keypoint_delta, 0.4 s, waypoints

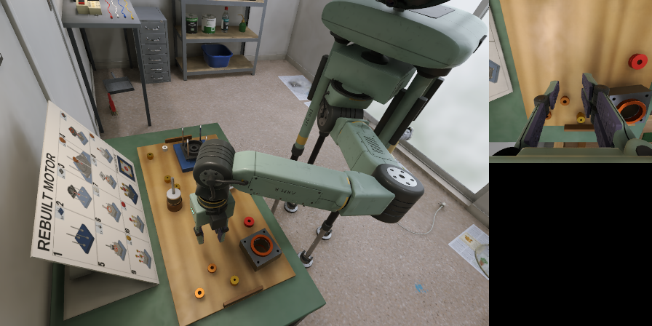R -7 566 321, 0 100 0, 91 -1 42, 36. Base. Camera 646, 10 69 71, 99 -14 0

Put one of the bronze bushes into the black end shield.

R515526443499500499499501499 B500500500
